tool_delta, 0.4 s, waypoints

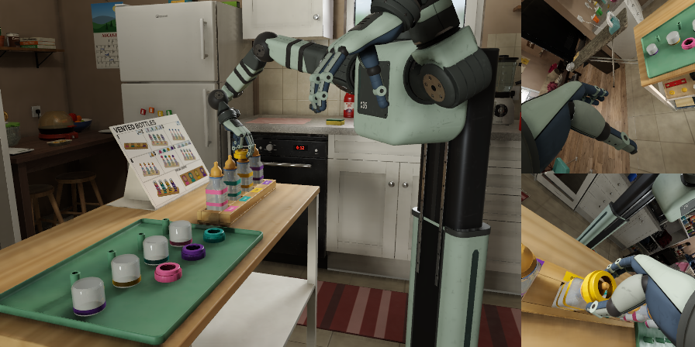R -64 280 1517, 1 100 1, 74 0 -68, 51, tips 13 7 105, 20 70 106, 5 69 105, -9 36 47. L 120 47 624, 0 100 0, 96 0 26, 81, tips 13 10 103, 18 -89 104, 3 -90 105, -11 -90 102. Base. Camera 442, 0 23 97, 100 1 0

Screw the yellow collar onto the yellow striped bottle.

R500501523500500500485t501522497i499488499m499489498r500500500 L500500500 B500500500
